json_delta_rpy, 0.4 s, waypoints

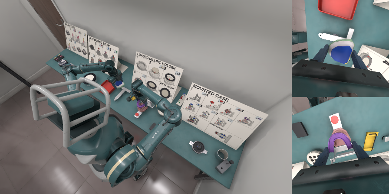R 380 74 109, 0 0 -100, -11 99 0, 73. L 360 332 133, 1 0 -100, 98 19 1, 71. Base. Camera 122 -375 947, 31 46 -83, 72 -69 -11

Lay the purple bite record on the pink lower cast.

{"right": {"position": {"x": 1.4, "y": 3.0, "z": 0.1}, "rotation": {"roll": 0.0, "pitch": 0.0, "yaw": 3.7}, "grip": 0.54}, "left": {"position": {"x": 0.2, "y": 0.1, "z": 0.9}, "grip": 0.52}}
